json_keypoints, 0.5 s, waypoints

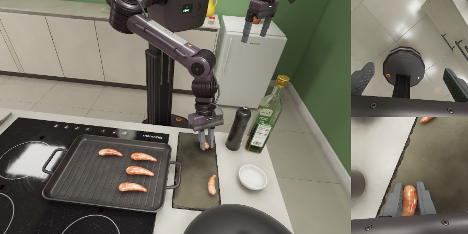R 635 -350 23, 36 -11 -93, -29 -96 0, 21. L 511 -27 307, 0 0 -100, 0 -100 0, 110. Camera 924 -775 567, -56 51 -65, 64 77 6
{"right": {"points": [592.4, -337.3, 134.6, 641.2, -330.7, 23.2, 629.0, -370.3, 23.3]}, "left": {"points": [511.5, -27.7, 427.0, 511.2, -92.4, 306.9, 511.3, 37.6, 307.2]}}

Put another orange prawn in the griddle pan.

{"right": {"points": [593.3, -337.1, 155.1, 641.8, -331.5, 43.7, 630.3, -369.0, 43.7]}, "left": {"points": [511.8, -27.5, 426.9, 511.6, -92.3, 306.8, 511.6, 37.7, 307.0]}}
